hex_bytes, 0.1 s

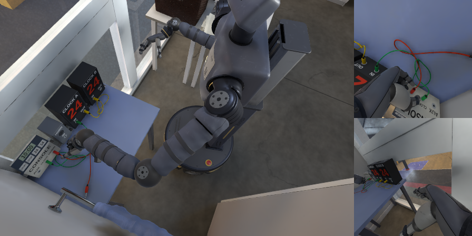R -70 962 845, -17 58 -80, -98 0 20, 96, tips 15 -12 123, 21 106 124, 4 106 125, -13 107 122, -28 104 102. L -422 978 237, -80 44 -41, -13 -79 -59, 15, tips 15 -26 124, 15 -68 125, 6 -43 74, -10 -40 66, -21 -39 59. Base. Camera 1052, 8 91 41, 100 -9 0

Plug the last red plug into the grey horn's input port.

80080080080080080000080080080080080080080080080080080080080080080082A8457D87F289B74CD88800800800800800800800800800800800800800800800800800800
